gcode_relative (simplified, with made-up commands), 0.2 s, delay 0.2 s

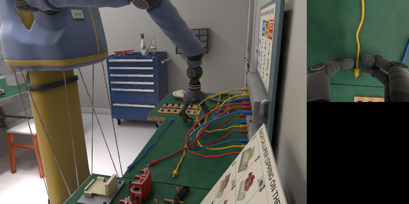R 703 99 19, -1 3 -100, -99 -16 0, 19, tips 0 -22 158, 15 20 160, -15 19 160. Base. Camera 1048 -1067 499, -42 86 -29, 90 43 -5

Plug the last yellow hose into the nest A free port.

G91 G1 X0.2 Y-0.5 Z-4.8 A0.0 B0.0 C0.0 S6.7
M100 (thumb) 0.0 -0.5 0.9
M100 (index) 0.0 -0.2 0.9
M100 (middle) 0.0 0.3 0.8
